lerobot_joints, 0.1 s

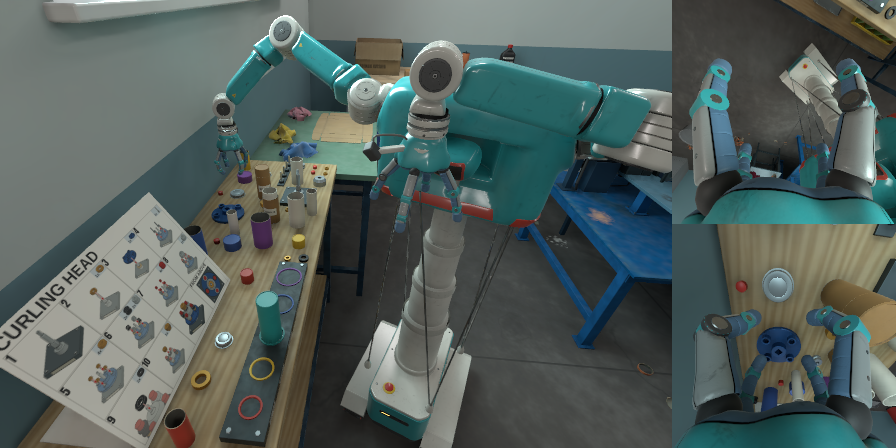R joints 51 126 -110 90 -46 45 57, 107 -736 127, 2 1 -100, 28 96 1, 67, tips 0 -40 123, 40 0 123, 0 40 122, -40 0 123. L joints 106 23 -66 78 -75 100 -10, 417 -22 356, 0 0 -100, 0 -100 0, 126, tips 0 73 123, 73 0 123, 0 -73 123, -73 0 123. Torso joints 528. Base. Camera 930 87 663, -73 -37 -57, -46 89 2
{"right_j1.pos": 50.6, "right_j2.pos": 125.6, "right_j3.pos": -109.9, "right_j4.pos": 89.9, "right_j5.pos": -46.5, "right_j6.pos": 44.8, "right_j7.pos": 57.0, "right_grip.pos": 53, "right_thumb_x.pos": 0.0, "right_thumb_y.pos": -40.3, "right_thumb_z.pos": 122.7, "right_index_x.pos": 39.9, "right_index_y.pos": 0.0, "right_index_z.pos": 122.8, "right_middle_x.pos": 0.0, "right_middle_y.pos": 40.0, "right_middle_z.pos": 122.4, "right_ring_x.pos": -39.9, "right_ring_y.pos": 0.0, "right_ring_z.pos": 122.7, "left_j1.pos": 105.6, "left_j2.pos": 22.7, "left_j3.pos": -66.1, "left_j4.pos": 78.3, "left_j5.pos": -75.5, "left_j6.pos": 100.4, "left_j7.pos": -10.1, "left_grip.pos": 100, "left_thumb_x.pos": 0.0, "left_thumb_y.pos": 72.7, "left_thumb_z.pos": 123.1, "left_index_x.pos": 72.8, "left_index_y.pos": 0.0, "left_index_z.pos": 123.1, "left_middle_x.pos": 0.0, "left_middle_y.pos": -72.8, "left_middle_z.pos": 123.1, "left_ring_x.pos": -72.8, "left_ring_y.pos": 0.0, "left_ring_z.pos": 123.1, "t1.pos": 528.2, "forward.pos": 0.0, "left.pos": 0.0, "turn_left.pos": 0.0}

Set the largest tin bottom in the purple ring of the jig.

{"right_j1.pos": 51.8, "right_j2.pos": 119.1, "right_j3.pos": -120.2, "right_j4.pos": 82.3, "right_j5.pos": -34.9, "right_j6.pos": 40.0, "right_j7.pos": 47.5, "right_grip.pos": 53, "right_thumb_x.pos": 0.0, "right_thumb_y.pos": -40.5, "right_thumb_z.pos": 122.8, "right_index_x.pos": 40.2, "right_index_y.pos": 0.0, "right_index_z.pos": 122.9, "right_middle_x.pos": 0.0, "right_middle_y.pos": 40.4, "right_middle_z.pos": 122.4, "right_ring_x.pos": -40.3, "right_ring_y.pos": 0.0, "right_ring_z.pos": 122.8, "left_j1.pos": 105.6, "left_j2.pos": 22.8, "left_j3.pos": -66.1, "left_j4.pos": 78.3, "left_j5.pos": -75.5, "left_j6.pos": 100.4, "left_j7.pos": -10.1, "left_grip.pos": 100, "left_thumb_x.pos": 0.0, "left_thumb_y.pos": 72.7, "left_thumb_z.pos": 123.1, "left_index_x.pos": 72.8, "left_index_y.pos": 0.0, "left_index_z.pos": 123.1, "left_middle_x.pos": 0.0, "left_middle_y.pos": -72.8, "left_middle_z.pos": 123.1, "left_ring_x.pos": -72.8, "left_ring_y.pos": 0.0, "left_ring_z.pos": 123.1, "t1.pos": 528.2, "forward.pos": 0.0, "left.pos": 0.0, "turn_left.pos": 0.0}
